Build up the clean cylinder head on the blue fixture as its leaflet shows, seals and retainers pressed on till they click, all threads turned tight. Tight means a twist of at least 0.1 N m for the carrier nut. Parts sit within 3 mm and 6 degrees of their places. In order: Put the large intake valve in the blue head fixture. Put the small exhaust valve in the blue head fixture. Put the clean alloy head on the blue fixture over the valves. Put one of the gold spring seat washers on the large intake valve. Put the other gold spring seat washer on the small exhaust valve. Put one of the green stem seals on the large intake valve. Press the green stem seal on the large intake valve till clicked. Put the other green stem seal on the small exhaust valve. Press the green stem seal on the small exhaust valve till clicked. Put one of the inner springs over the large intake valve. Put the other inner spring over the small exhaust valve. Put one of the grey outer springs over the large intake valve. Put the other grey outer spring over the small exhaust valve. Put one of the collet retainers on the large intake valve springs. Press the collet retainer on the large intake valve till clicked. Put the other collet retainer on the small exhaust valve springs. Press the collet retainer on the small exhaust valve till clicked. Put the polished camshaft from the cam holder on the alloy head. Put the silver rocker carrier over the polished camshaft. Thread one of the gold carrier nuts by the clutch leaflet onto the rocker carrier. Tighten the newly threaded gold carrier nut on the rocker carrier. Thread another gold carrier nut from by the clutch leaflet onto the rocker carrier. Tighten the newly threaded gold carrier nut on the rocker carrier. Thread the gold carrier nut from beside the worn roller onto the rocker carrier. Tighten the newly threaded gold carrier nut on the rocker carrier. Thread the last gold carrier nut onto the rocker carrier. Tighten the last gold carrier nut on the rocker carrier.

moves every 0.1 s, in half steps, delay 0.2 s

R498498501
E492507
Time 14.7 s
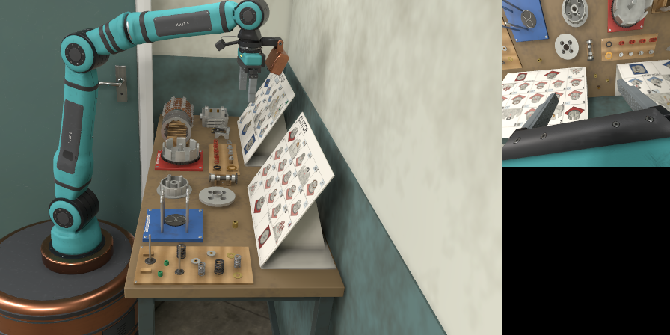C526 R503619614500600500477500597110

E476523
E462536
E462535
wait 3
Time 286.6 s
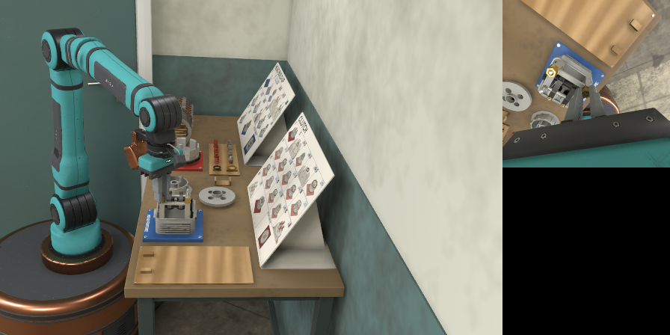C526 R452668539500600500439500421013

R500498503500498500510
R500498503500498500509
hold
hold
R497496500500482497500
R497496500500440497500
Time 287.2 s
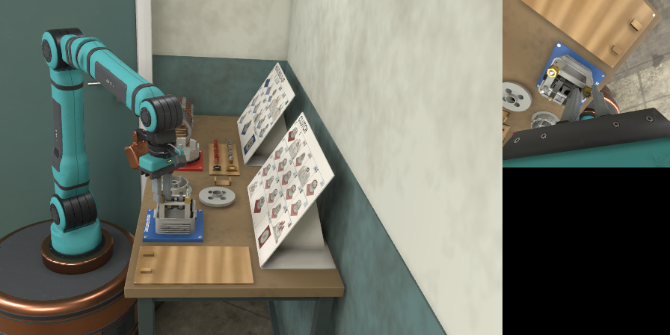C526 R452668539500600500439500420022

R498496501499396498500
R497498502500368500500
R497498503498356501500
R496498501500354500500
R498496502498352500500
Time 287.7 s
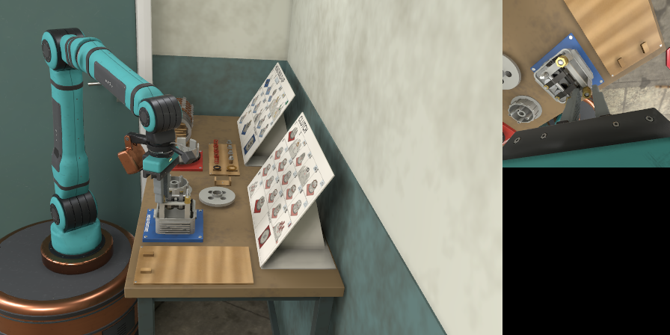C526 R452668539501600500490500401022

R498496502498354500500
R497496501498354499500
R497498500500354500500
R499498501500352500500
R498498501500352500500
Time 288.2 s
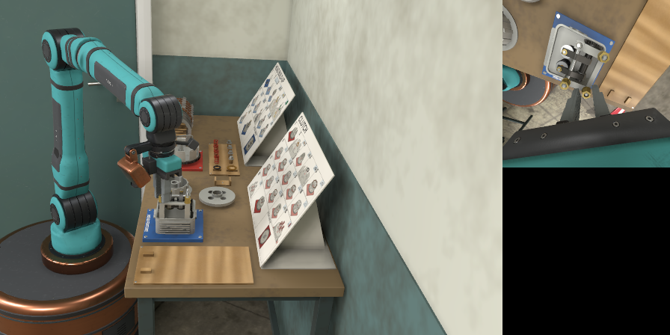C526 R452668539500600500580500441022

R497496503499352498500
R496496502500354498500
R498496502500354498500
R497498501500354500500
R497498501500352500500
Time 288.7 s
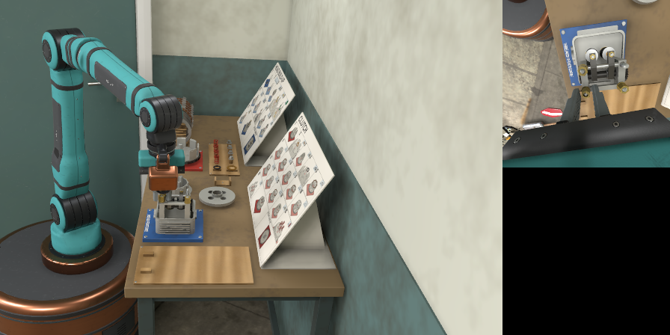C526 R452668539500600500592500539022

R497498500498352499500
R498498501499352498500
R498496501499354498500
R499496502500354500500
R498496502500354500500
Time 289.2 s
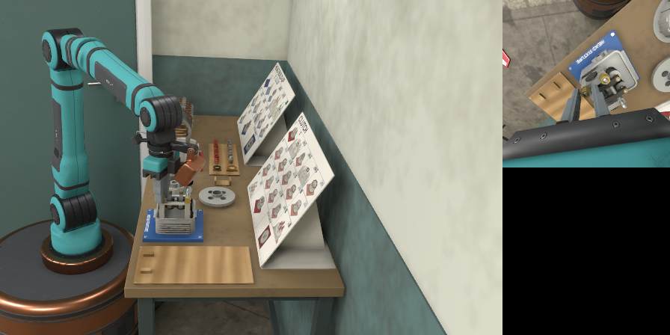C526 R452668539500600500513500599022

R498498502500352500500
R497498501500352500500
R497498501500352500500
R497496500500364500500
R498496501500404500500
